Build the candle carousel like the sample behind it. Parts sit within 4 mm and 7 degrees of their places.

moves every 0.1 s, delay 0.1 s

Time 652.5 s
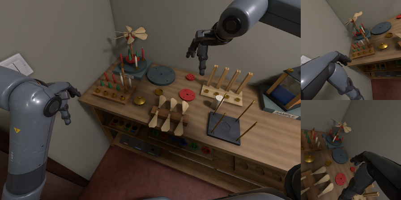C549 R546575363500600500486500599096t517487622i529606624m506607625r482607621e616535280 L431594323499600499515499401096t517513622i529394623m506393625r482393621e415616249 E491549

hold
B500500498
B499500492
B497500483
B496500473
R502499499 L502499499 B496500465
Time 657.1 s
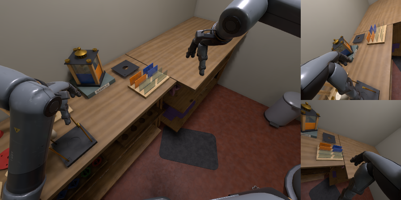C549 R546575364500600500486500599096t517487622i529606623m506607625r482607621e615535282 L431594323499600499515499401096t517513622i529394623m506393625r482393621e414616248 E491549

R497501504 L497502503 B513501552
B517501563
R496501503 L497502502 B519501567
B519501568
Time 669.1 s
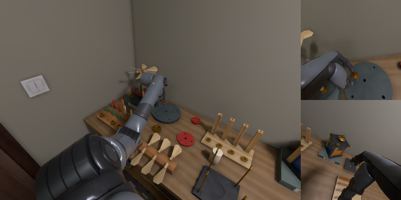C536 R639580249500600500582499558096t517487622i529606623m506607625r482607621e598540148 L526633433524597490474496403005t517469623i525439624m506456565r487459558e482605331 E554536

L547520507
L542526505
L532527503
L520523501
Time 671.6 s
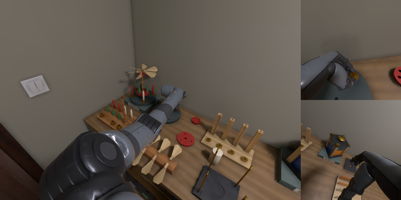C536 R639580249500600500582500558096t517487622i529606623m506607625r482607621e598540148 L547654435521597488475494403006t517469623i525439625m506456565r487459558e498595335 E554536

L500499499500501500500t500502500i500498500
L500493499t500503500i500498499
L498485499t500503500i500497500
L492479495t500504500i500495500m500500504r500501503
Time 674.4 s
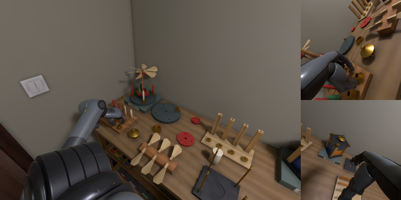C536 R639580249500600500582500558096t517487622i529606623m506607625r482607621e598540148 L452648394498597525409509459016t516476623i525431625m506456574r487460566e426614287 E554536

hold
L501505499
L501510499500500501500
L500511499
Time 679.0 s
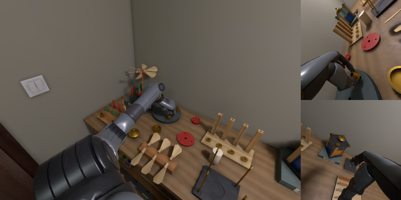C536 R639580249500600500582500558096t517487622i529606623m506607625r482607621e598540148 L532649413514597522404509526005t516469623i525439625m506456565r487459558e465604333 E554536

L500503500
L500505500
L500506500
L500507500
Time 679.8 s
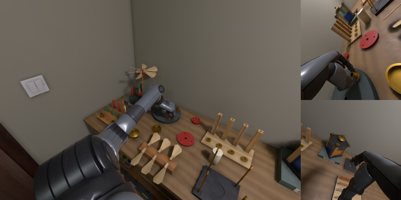C536 R639580249500600500582500558096t517487622i529606623m506607625r482607621e598540148 L532653412515597521404509526005t516469623i525439625m506456565r487459558e465604332 E554536

hold
hold
Lt501496499i500504499m500499500r500499500
L500499500500499500500t500499500i500501500m500499500
Lt500501500i500499500m500501500r500501500
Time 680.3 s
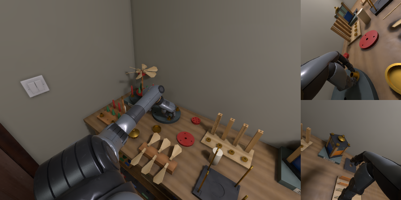C536 R639580249500600500582500558096t517487622i529606623m506607625r482607621e598540148 L532653413515597521404509526005t516469623i525439625m506456565r487458558e465604332 E554536

L499499500500500500500t500502500i500499500m500501500r500501500
L499492500t500502500i500498500
L498485500t500502500i500498500
L490479501t500504500i500495500m500500502r500500501
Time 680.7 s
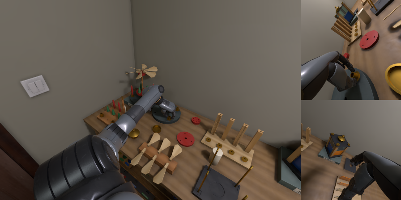C536 R639580249500600500582500558096t517487622i529606623m506607625r482607621e598540148 L531650413515597522404509525008t516471623i525437625m506457565r487459558e464604332 E554536

L480475502500499500500m500500505r500501504
L469472504500497500500t500503500i500496500m500500506r500501506
L460471505500495500500m500500506r500501506
L454476507500493500500t501501500m500499505r500500504
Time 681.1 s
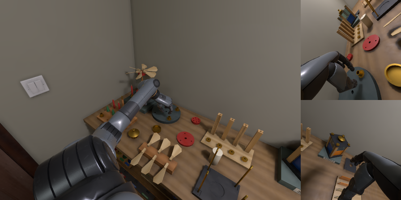C536 R639580249500600500582500558096t517487622i529606623m506607625r482607621e598540148 L521639414514596522403509522014t516475623i525432625m506457570r487460563e455602332 E554536

L451482508499491500500
L449487509499490500500r500499501
L449490509500490500500m500500501r500500501
L448491509500490500500r500500501
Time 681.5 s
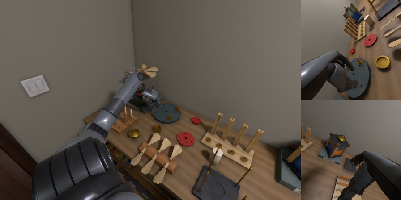C536 R639580249500600500582500558096t517487622i529606623m506607625r482607621e598540148 L499632418511597524401509509015t517475623i525432625m506456574r487460566e444600328 E554536

L448492509500490500500
L448494509500491501500
L448494509500491501500
L448494509500490500500
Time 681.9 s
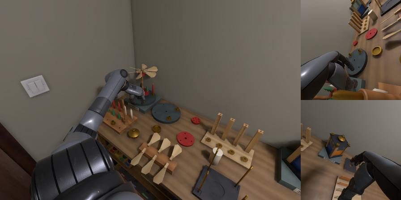C536 R639580249500600500582500558096t517487622i529606623m506607625r482607621e598540148 L476628422507597525401509494015t517475623i525432625m506456575r487460567e437598326 E554536

L447495509500490500500
L447497508500490501500
L448500507500490501500
L448505505500490500500
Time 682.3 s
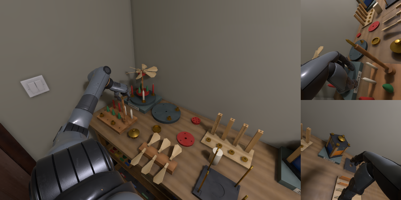C536 R639580249500600500582500558096t517487622i529606623m506607625r482607621e598540148 L453627426503597526403509479015t517475623i525432625m506456575r487460567e432594325 E554536

L448511502500490500500
L451519498500490500500
L454525495500491501500
L461531492500493501500
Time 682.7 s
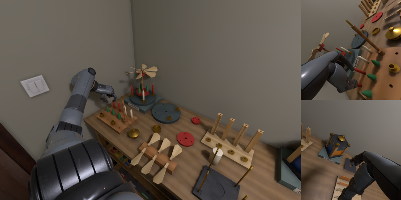C536 R639580249500600500582500558096t517487622i529606623m506607625r482607621e598540148 L431633426500597526407509465015t517475623i525432625m506456575r487460567e428593323 E554536

L468534490500494501500
L477530491
L486521493
L494511496500499500500
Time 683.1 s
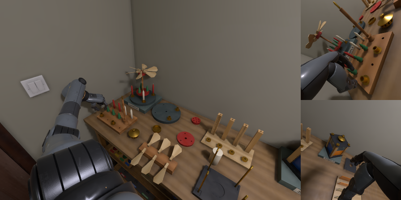C536 R639580249500600500582500558096t517487622i529606623m506607625r482607621e598540148 L418646422498597526409509459015t517475623i525432625m506456575r487460567e428594321 E554536

hold
hold
hold
hold
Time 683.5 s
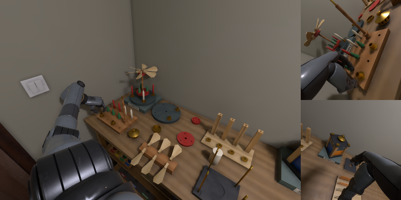C536 R639580249500600500582500558096t517487622i529606623m506607625r482607621e598540148 L417648421498597526410509458015t517475623i525432625m506456575r487460567e428595321 E554536

hold
L502505498500501500500
L503509496
L502511497
L501511499
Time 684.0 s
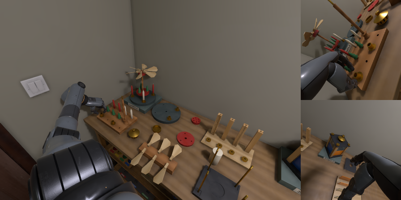C536 R639580249500600500582500558096t517487622i529606623m506607625r482607621e598540148 L418650420498597526409509459015t517475623i525432625m506456575r487460567e428596320 E554536

L500508500
hold
hold
hold
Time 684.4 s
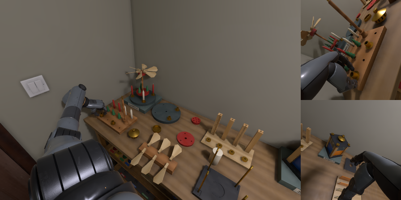C536 R639580249500600500582500558096t517487622i529606623m506607625r482607621e598540148 L418653420498597526409509459015t517475623i525432625m506456575r487460567e429596321 E554536

Lt500496500i500505500
Lt500490500i499511500
Lt500498500i500503499
Lt500494499i499506498m500500497r500500497
Lt501495499i500505498
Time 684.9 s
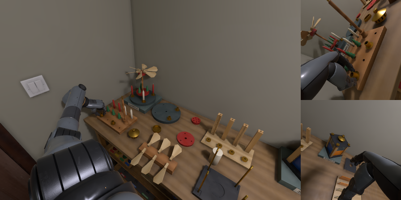C536 R639580249500600500582500558096t517487622i529606623m506607625r482607621e598540148 L418653420498597526409509459007t517470623i525438624m506456574r487460566e429596321 E554536

Lm500500497r500500497
L500495500m500500497r500500497
L501488500t500495499m500500497r500500497
L502480499i499505499m500500497r500500497
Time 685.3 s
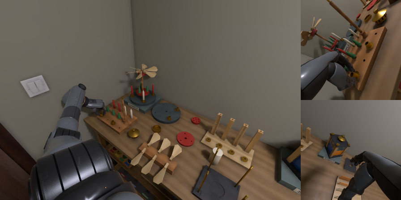C536 R639580249500600500582500558096t517487622i529606623m506607625r482607621e598540148 L418651420498597526409509459005t517469623i525439624m506456570r487460562e428596320 E554536

L505472498m500500497r500500497
L510464498500499500500t501495499m500500497r500499498
L515457498500497500500t502494499i500506498m500500497
L524457499500495500500
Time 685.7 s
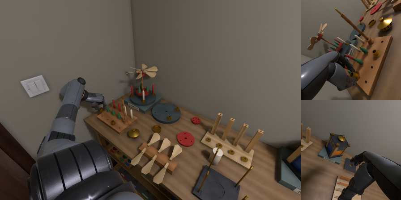C536 R639580249500600500582500558096t517487622i529606623m506607625r482607621e598540148 L422635420497597526410509457005t516469623i525439625m506456566r487459559e425597316 E554536

L536464500500493499500r500499499
L545473501500492499500
L550480502500492500500
L552484502500492500500
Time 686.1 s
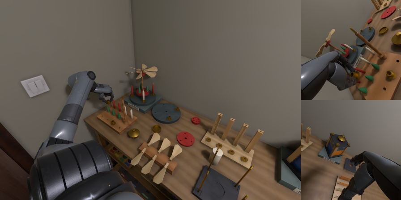C536 R639580249500600500582500558096t517487622i529606623m506607625r482607621e598540148 L440623420494597525416508447005t517469624i525439624m506456565r487458558e425601313 E554536

L552488502500492499500
L552491503500492499500
L553491503500492499500
L554492503500492500500
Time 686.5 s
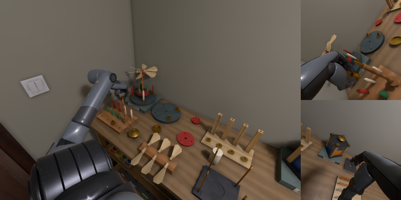C536 R639580249500600500582499558096t517487622i529606623m506607625r482607621e598540148 L463618421491597524423509436005t517469624i525439624m506456565r487458558e431604315 E554536

L554493503500492500500
L553492503500492499500
L553493503500491499500
L553495505500491500500
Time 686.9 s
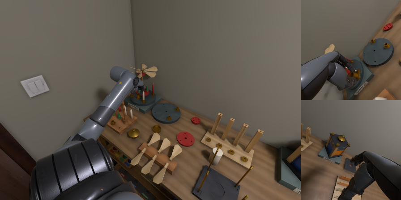C536 R639580249500600500582499558096t517487622i529606623m506607625r482607621e598540148 L487615423488597523432509427005t517469624i525439624m506456565r487458558e440605322 E554536

L552499507500492500500
L551505512500492500500
L549512516500492500500
L543519521501492499500
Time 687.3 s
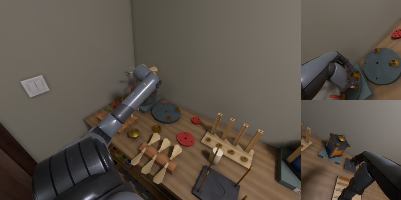C536 R639580249500600500582499558096t517487622i529606623m506607625r482607621e598540148 L509617428484597521442508419005t517469624i525439624m506456565r487458558e455604330 E554536

L536527525501492499500
L528534528500492500500
L521539530500492500500
L514541531501493499500
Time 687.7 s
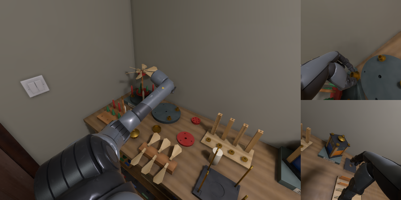C536 R639580249500600500582499558096t517487622i529606623m506607625r482607621e598540148 L522631439482597519453508412005t517469624i525439624m506456565r487458558e472601335 E554536

L508541531501495499500
L504537526501497500500
L501528519
L500518511
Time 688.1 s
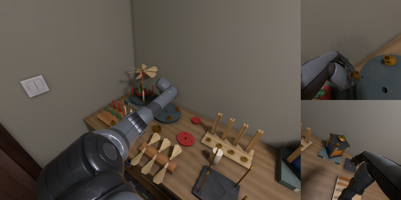C536 R639580249500600500582499558096t517487622i529606623m506607625r482607621e598540148 L525646450481596518457509410005t517469624i525439624m506456565r487458558e487594339 E554536

L499508504
hold
hold
hold
